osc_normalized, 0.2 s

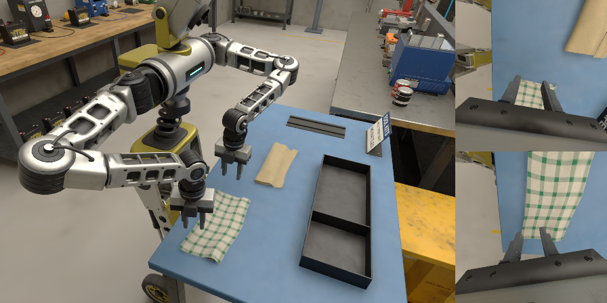R 267 -307 72, 0 0 -100, 94 35 0, 35. L 277 -65 72, 0 0 -100, 100 1 0, 42. Base. Camera 543 -762 719, -30 74 -60, 91 40 4

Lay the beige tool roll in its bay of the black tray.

[0.031, 0.058, 0.013, -0.001, 0.001, 0.211, 0.37, 0.072, 0.157, 0.015, -0.008, -0.003, -0.001, 0.15, 0.000, 0.000, 0.000]
